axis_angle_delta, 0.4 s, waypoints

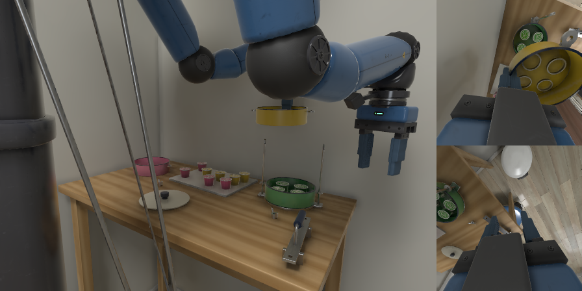R 509 -170 182, 0 0 -100, 0 -100 0, 50. L 581 169 276, 4 0 -100, -85 -52 -4, 4. Base. Camera -47 -449 317, 51 84 -19, 86 -51 2

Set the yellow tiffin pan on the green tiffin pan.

right position: 0.0 0.0 0.0
left position: 1.8 -3.7 -6.4; rotation: -0.11 0.94 0.33 2.6; gripper: 0.0
base: 0.0 0.0 0.0
